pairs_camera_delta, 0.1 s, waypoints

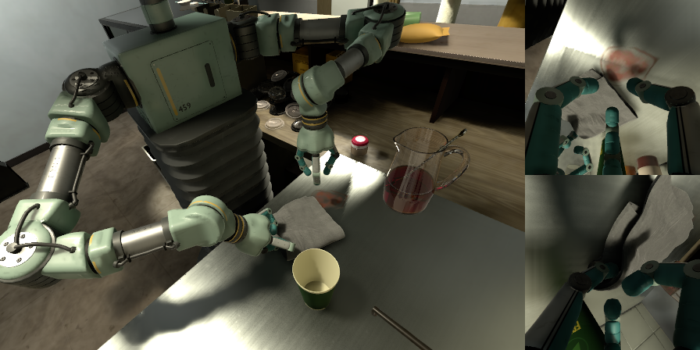R 48 165 661, 66 34 67, 61 -76 -22, 10, tips 0 0 146, 17 10 109, -17 10 108. L 149 -3 728, 16 79 59, 92 -33 19, 39, tips 0 28 147, 23 -14 147, -24 -14 147. Camera 1519, -15 -72 -68

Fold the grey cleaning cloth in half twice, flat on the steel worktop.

R: position x=+0 y=+0 z=+0 rotation rx=-0.2 ry=+0.1 rz=-0.1 grip=-1 thumb thumb_x=+0 thumb_y=-1 thumb_z=+0 index index_x=+0 index_y=+0 index_z=+0 middle middle_x=+0 middle_y=+0 middle_z=+0 | L: position x=+0 y=+1 z=+0 rotation rx=-0.4 ry=+0.0 rz=-0.1 grip=-1 thumb thumb_x=+0 thumb_y=+0 thumb_z=+0 index index_x=+0 index_y=+0 index_z=+0 middle middle_x=-1 middle_y=+0 middle_z=+1
